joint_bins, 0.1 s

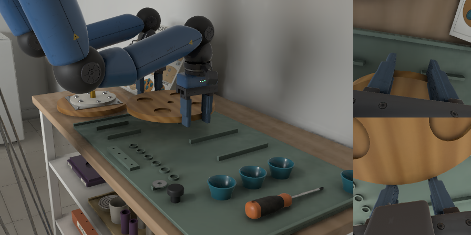R joints -9 12 92 0 -105 -79, 506 -151 76, 0 0 -100, 100 -4 0, 49. L joints -12 15 89 1 -104 -80, 515 120 77, -1 -1 -100, 100 -3 -1, 50. Torso joints 818. Base. Camera -52 -948 429, 50 80 -34, 85 -53 0

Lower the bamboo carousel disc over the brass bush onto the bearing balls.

118 127 130 128 127 138 133 136 123 135 128 125 119 135 128 128 128 128
